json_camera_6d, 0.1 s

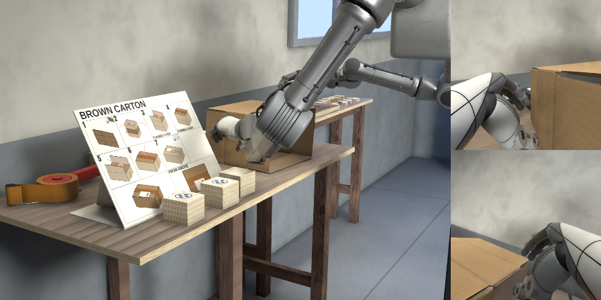R 224 -193 1999, -70 71 3, -70 -69 19, 51, tips 13 17 134, 25 84 136, 6 84 135, -11 86 131. L 17 -28 1788, -1 52 85, 76 56 -34, 52, tips 13 -17 134, 25 -85 135, 6 -85 135, -11 -85 131. Base. Camera 485, 0 -97 -24
{"right": {"position": [0.224, -0.193, 1.999], "rotation": [-0.155, -0.112, -0.982, -0.695, -0.694, 0.189], "gripper": 0.051, "thumb": [0.013, 0.017, 0.134], "index": [0.025, 0.084, 0.136], "middle": [0.006, 0.084, 0.135], "ring": [-0.011, 0.086, 0.131]}, "left": {"position": [0.017, -0.028, 1.788], "rotation": [0.654, -0.640, 0.403, 0.756, 0.562, -0.336], "gripper": 0.052, "thumb": [0.013, -0.017, 0.134], "index": [0.025, -0.085, 0.135], "middle": [0.006, -0.085, 0.135], "ring": [-0.011, -0.085, 0.131]}, "base": [0.000, 0.000, 0.000]}

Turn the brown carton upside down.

{"right": {"position": [0.223, -0.184, 2.000], "rotation": [-0.257, -0.190, -0.947, -0.603, -0.734, 0.311], "gripper": 0.051, "thumb": [0.013, 0.016, 0.134], "index": [0.025, 0.084, 0.136], "middle": [0.006, 0.084, 0.135], "ring": [-0.011, 0.085, 0.131]}, "left": {"position": [0.017, -0.028, 1.788], "rotation": [0.654, -0.640, 0.403, 0.756, 0.562, -0.335], "gripper": 0.052, "thumb": [0.013, -0.017, 0.134], "index": [0.024, -0.085, 0.136], "middle": [0.006, -0.085, 0.135], "ring": [-0.011, -0.085, 0.131]}, "base": [0.000, 0.000, 0.000]}
